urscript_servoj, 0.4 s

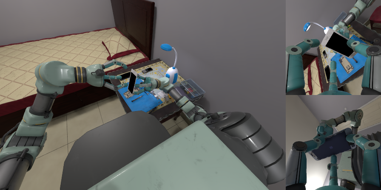R joints 17 34 -12 91 -60 90 -45, 439 -166 226, 2 93 38, -91 17 -38, 62, tips 0 -32 148, 38 21 146, -36 22 148. L joints 58 16 -43 110 -117 80 -148, 443 -118 301, -3 -92 -40, -94 16 -30, 74, tips 0 45 147, 39 -22 146, -39 -22 147. Torso joints 70. Camera 91 -37 598, 55 -30 -78, -47 -88 0
servoj([0.2906, 0.5969, -0.2019, 1.5939, -1.0393, 1.5644, -0.7803]) # right
rq_move(143) # right
set_thumb([0.000, -0.032, 0.148]) # right
set_index([0.038, 0.021, 0.146]) # right
set_middle([-0.036, 0.022, 0.148]) # right
servoj([1.0038, 0.2752, -0.7501, 1.9282, -2.0460, 1.3915, -2.5772]) # left
rq_move(123) # left
set_thumb([0.000, 0.045, 0.147]) # left
set_index([0.039, -0.022, 0.146]) # left
set_middle([-0.039, -0.022, 0.147]) # left
set_torso([0.070])

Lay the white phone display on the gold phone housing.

servoj([0.2128, 0.5086, -0.1280, 1.6679, -0.9195, 1.4670, -0.6941]) # right
rq_move(170) # right
set_thumb([0.000, -0.028, 0.147]) # right
set_index([0.037, 0.021, 0.146]) # right
set_middle([-0.033, 0.018, 0.147]) # right
servoj([0.7956, 0.2189, -0.6374, 1.9860, -2.0412, 1.2263, -2.5742]) # left
set_index([0.039, -0.022, 0.147]) # left
